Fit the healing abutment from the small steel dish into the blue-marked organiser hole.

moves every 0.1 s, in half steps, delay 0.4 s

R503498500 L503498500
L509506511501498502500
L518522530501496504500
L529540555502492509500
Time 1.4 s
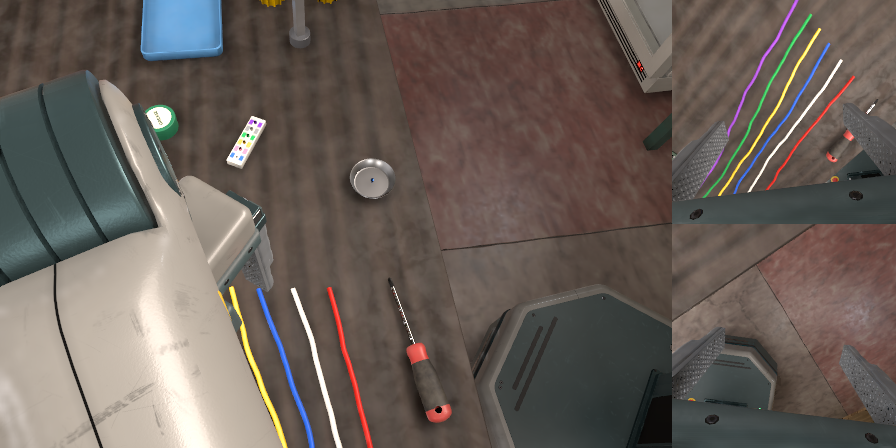C565 R561609411500600500552500585128e643554432 L478604272500600500552500585128e522551201

L539554575503488513500
L545564588505488515500
L550566594506488516500e484506546
L550568594507486515500e483504554
L549568593507486515500
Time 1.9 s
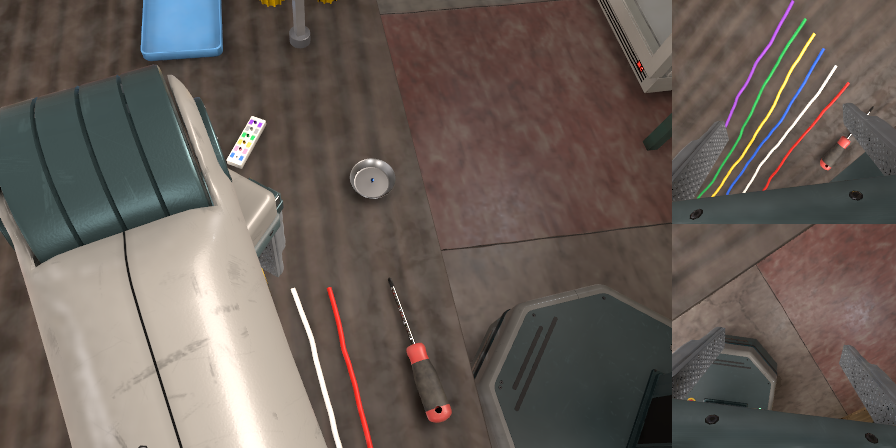C565 R561609411500600500552500585128e643554432 L481610280496600501549501587128e521553203

L549568593506486513500
L549568593506488513500
L549568593505486515500
L550570592506486516500e486512594
L549568593506486516500e489514600
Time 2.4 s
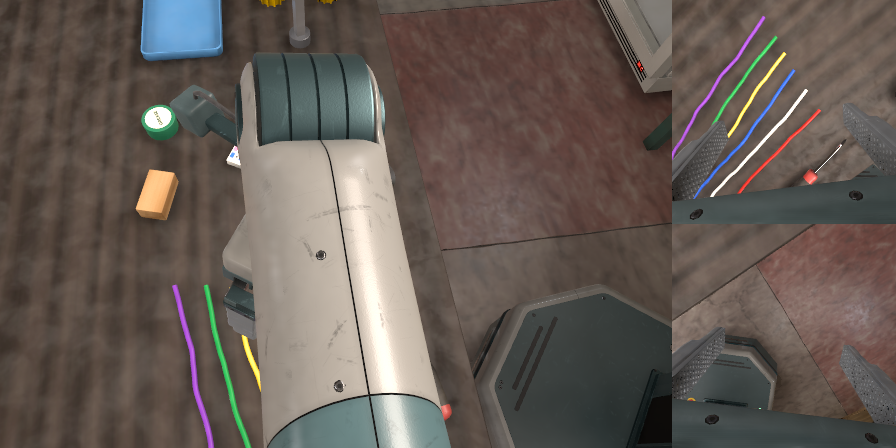C565 R561609411500600500552500585128e643554432 L490623298485599503540503592128e519553211

L549568593507488515500e492518607
L544558581506490513500
L537548564505492509500
L524530543504494507500
L515518527
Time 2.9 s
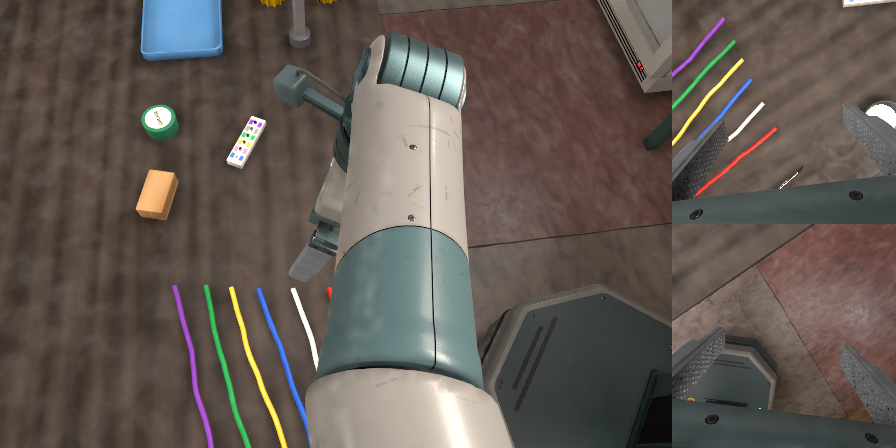C565 R561609411500600500552500585128e643554432 L500638318474596504530504595128e515556230

L508508512503498503500
hold
L503500500
hold
hold
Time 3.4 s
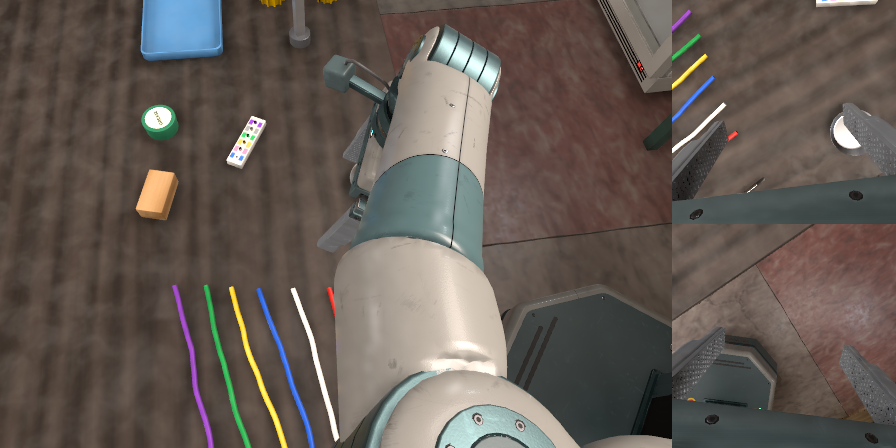C565 R561609411500600500552500585128e643554432 L506647330468595505524503597128e515559246

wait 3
L502496496
hold
hold
L502498499
hold
hold
